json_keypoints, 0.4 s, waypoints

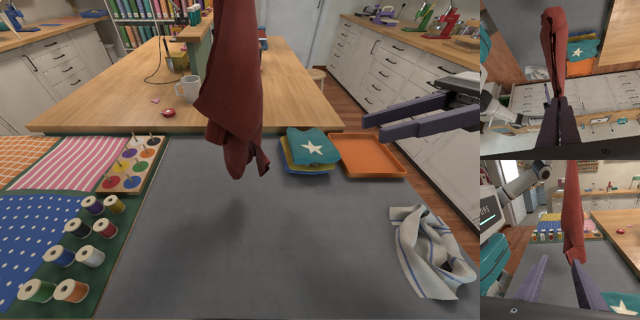R 400 -234 1081, -1 94 -35, 98 -6 -19, 44. L 445 23 1301, 0 -70 -72, 100 1 -1, 4. Base. Head 0 46. Camera 151 0 1257, 70 0 -72, 0 -100 0
{"right": {"points": [401.0, -346.7, 1123.0, 368.6, -232.3, 1087.2, 431.2, -236.1, 1075.2]}, "left": {"points": [445.3, 106.9, 1387.6, 457.1, 23.5, 1301.3, 433.4, 23.4, 1301.4]}, "base": [0.0, 0.0, 0.000], "head": [-0.001, 0.798]}

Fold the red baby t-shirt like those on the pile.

{"right": {"points": [401.6, -346.5, 1124.6, 369.1, -232.0, 1089.1, 432.0, -235.2, 1078.5]}, "left": {"points": [448.0, 110.9, 1393.5, 461.7, 27.0, 1307.9, 435.4, 26.7, 1307.9]}, "base": [-0.2, 0.0, 0.000], "head": [-0.001, 0.800]}
